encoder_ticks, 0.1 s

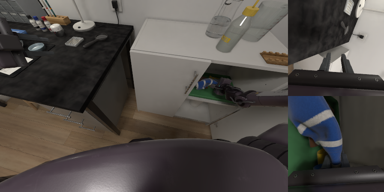R joints -63 109 -1 84 27 -19 30, 545 -604 81, 84 -25 -47, 45 -16 88, 19. L joints 92 96 -51 131 -63 13 36, 470 282 458, 76 -38 -53, 57 0 82, 29. Torso joints 391. Base. Camera 122 -9 639, 54 -6 -84, -11 -99 0
1331,3291,2042,3002,2360,1833,2394,19,3091,3145,1464,3533,1335,2191,2458,29,391,0,0,2048

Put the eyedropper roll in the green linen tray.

1368,3287,2018,3022,2301,1850,2405,16,3091,3145,1463,3533,1336,2191,2458,29,391,0,0,2048
